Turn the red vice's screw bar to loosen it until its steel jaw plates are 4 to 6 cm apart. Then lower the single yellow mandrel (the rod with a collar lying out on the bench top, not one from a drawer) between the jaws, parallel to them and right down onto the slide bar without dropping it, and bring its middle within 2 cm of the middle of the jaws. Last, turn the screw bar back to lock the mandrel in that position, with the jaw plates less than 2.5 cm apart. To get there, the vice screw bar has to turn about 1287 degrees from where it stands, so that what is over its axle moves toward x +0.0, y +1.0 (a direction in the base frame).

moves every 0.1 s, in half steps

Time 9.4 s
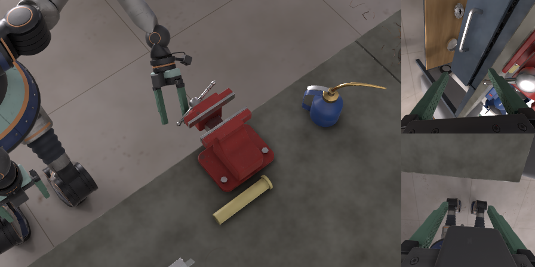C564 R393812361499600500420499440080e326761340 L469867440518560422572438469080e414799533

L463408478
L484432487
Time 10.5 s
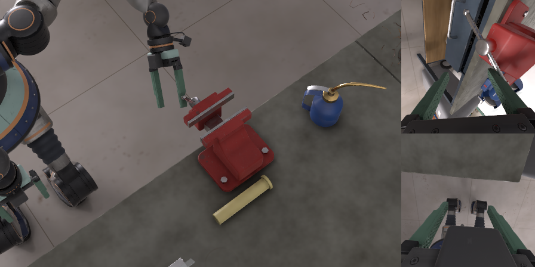C564 R393811361499600500420499440080e326761340 L470844443514561422571439465078e409791536

L590500562
L586540558
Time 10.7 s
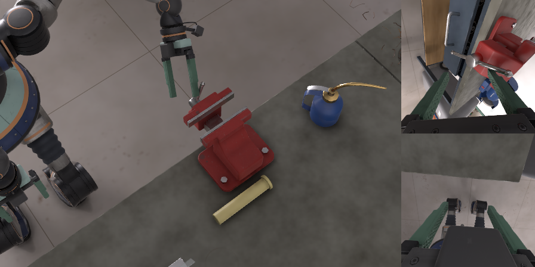C564 R393811361499600500420499440080e326761340 L477843448514561422571439465078e412794535

L562580544
L534608529e524530485
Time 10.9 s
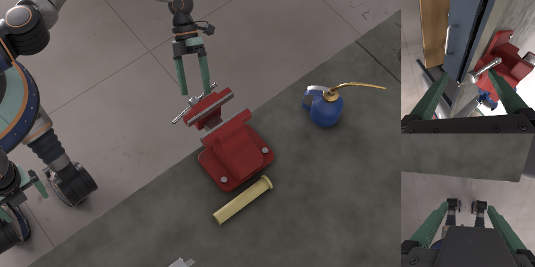C564 R393811360499600500420500440080e326761339 L485850453515559421570437466080e415797533

L493612503e518524489
L462602482
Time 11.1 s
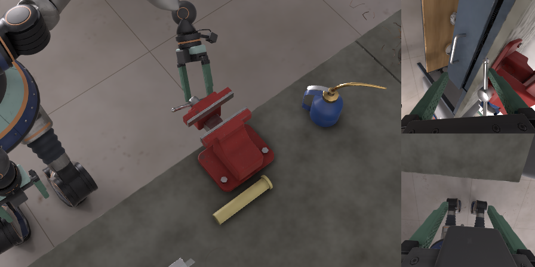C564 R393812361499600500420499440080e326761339 L486861453516559421570436467080e417800532

L429574461504498503500
L411542448
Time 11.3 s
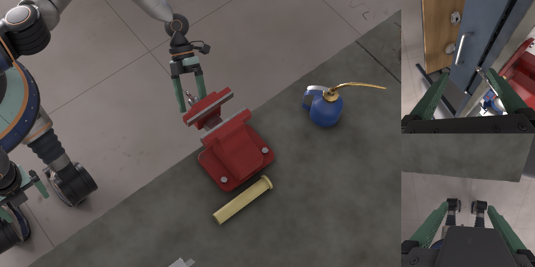C564 R393812360499600500420499440080e326761339 L482867450517558420570436468080e416802532

L409492446
L418452451
